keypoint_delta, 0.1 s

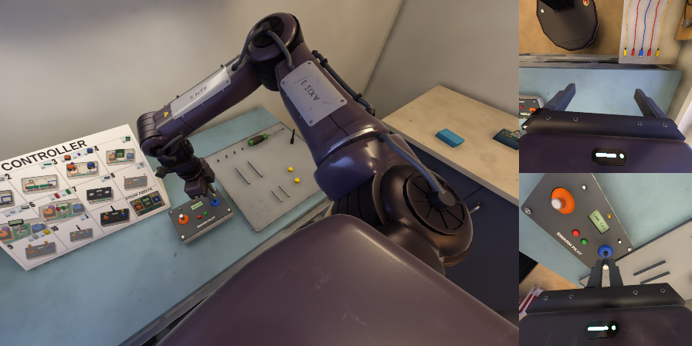R -152 562 356, 24 97 3, -9 -1 100, 12. L -396 418 -78, 0 100 0, -85 0 -53, 110. Base. Head -46 52. Camera 650, 0 78 62, 100 0 0

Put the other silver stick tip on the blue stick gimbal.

R500505500499500511501500488 L501500501 B500500500
